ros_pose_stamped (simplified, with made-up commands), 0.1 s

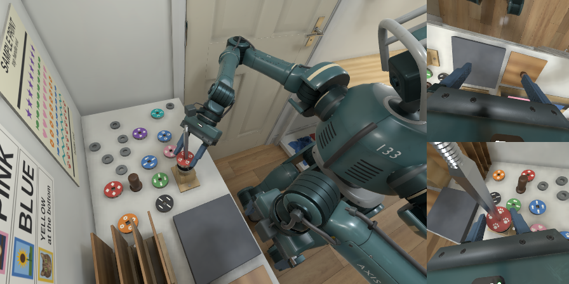R 512 -202 126, 62 33 -71, 47 -88 0, 52. L 435 84 167, 0 0 -100, 0 100 0, 110. Base. Camera 646 120 637, -36 -52 -77, -90 43 13
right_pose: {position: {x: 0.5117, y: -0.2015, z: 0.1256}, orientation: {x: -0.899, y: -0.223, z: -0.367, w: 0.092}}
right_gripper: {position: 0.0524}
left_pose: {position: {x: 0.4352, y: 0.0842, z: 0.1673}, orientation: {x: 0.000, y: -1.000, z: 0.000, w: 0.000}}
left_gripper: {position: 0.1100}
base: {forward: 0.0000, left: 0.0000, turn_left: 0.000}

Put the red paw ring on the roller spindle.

right_pose: {position: {x: 0.5108, y: -0.2019, z: 0.1106}, orientation: {x: -0.899, y: -0.223, z: -0.366, w: 0.092}}
right_gripper: {position: 0.0438}
left_pose: {position: {x: 0.4352, y: 0.0842, z: 0.1674}, orientation: {x: 0.000, y: -1.000, z: 0.000, w: 0.000}}
base: {forward: -0.0001, left: -0.0002, turn_left: 0.000}
